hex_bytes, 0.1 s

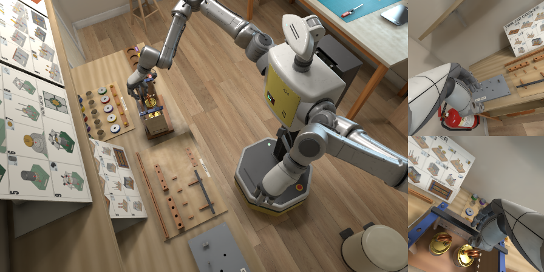R -405 1000 865, 4 100 -1, -96 3 -29, 25, tips 15 30 135, 26 71 136, 7 71 136, -11 44 71. L 130 807 273, 0 100 0, 76 0 65, 35, tips 14 -25 134, 26 -77 136, 7 -77 135, -11 -43 71. Base. Camera 2061, -7 85 52, 100 8 0

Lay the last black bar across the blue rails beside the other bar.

7FC7FD7AC800800800C2C800800800800800800800800800800800800800800800800800800A95800800800800800800800800800800800800800800800
